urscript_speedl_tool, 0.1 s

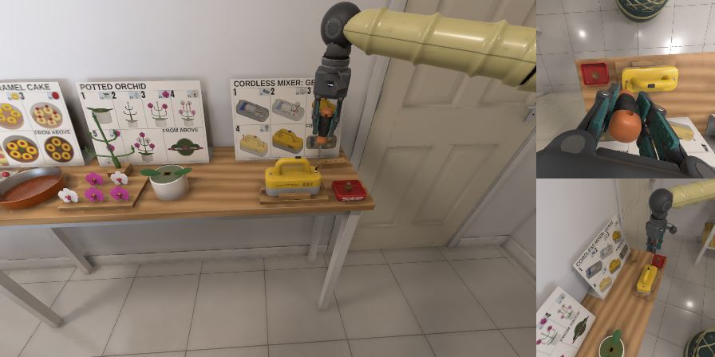R 156 276 597, -1 100 1, -96 -1 28, 30. Camera 515, 0 61 79, 100 0 0

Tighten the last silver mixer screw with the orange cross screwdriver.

speedl(in_tool([0.004, 0.000, 0.013, 0.02, -0.01, 1.58]), a=5)
rq_move(206)
